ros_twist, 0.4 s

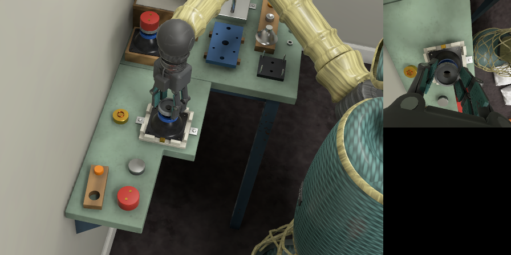R 574 -134 97, 0 0 -100, -89 46 0, 51. Camera 440 853 1273, 4 -62 -79, -98 -18 9

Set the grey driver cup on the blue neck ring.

twist: {linear: {x: -0.005, y: 0.002, z: 0.002}, angular: {x: 0.00, y: 0.00, z: -1.45}}
gripper: {position: 0.042}
